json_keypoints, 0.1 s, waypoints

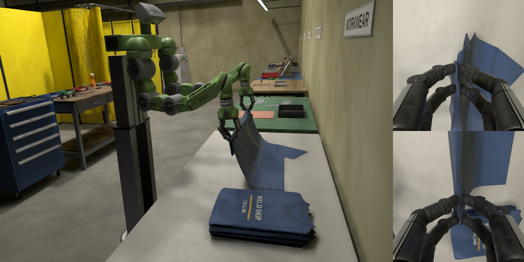R 575 -347 1038, 11 0 -99, 99 0 11, 1, tips 18 -5 146, 18 12 147, -18 10 147, -18 -7 147. L 578 257 1038, 11 0 -99, 99 0 11, 1, tips 18 6 146, 18 -10 147, -18 -9 147, -18 7 147. Base. Camera 805 -1618 1448, -28 92 -28, 96 28 -5
{"right": {"points": [562.6, -347.0, 1156.8, 565.1, -347.3, 1036.4, 585.5, -347.3, 1038.6], "thumb": [18.2, -4.9, 146.1], "index": [18.4, 11.7, 147.2], "middle": [-18.4, 10.2, 146.9], "ring": [-18.4, -6.5, 146.6]}, "left": {"points": [564.6, 256.1, 1157.1, 587.9, 256.7, 1038.9, 567.4, 256.7, 1036.7], "thumb": [18.4, 6.2, 146.1], "index": [18.4, -10.4, 146.6], "middle": [-18.4, -9.0, 146.7], "ring": [-18.4, 7.4, 146.8]}, "base": [0.0, 0.0, 0.000]}

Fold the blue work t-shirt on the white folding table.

{"right": {"points": [541.1, -347.7, 1135.2, 541.9, -348.1, 1014.8, 561.9, -348.0, 1016.6], "thumb": [18.2, 18.5, 131.5], "index": [18.4, -25.4, 124.2], "middle": [-18.4, -25.5, 124.2], "ring": [-18.4, 28.1, 123.0]}, "left": {"points": [545.0, 256.1, 1135.8, 563.9, 256.4, 1016.8, 544.0, 256.4, 1015.3], "thumb": [18.3, -17.8, 131.7], "index": [18.4, 25.3, 124.0], "middle": [-18.4, 25.4, 124.2], "ring": [-18.4, -28.4, 123.0]}}
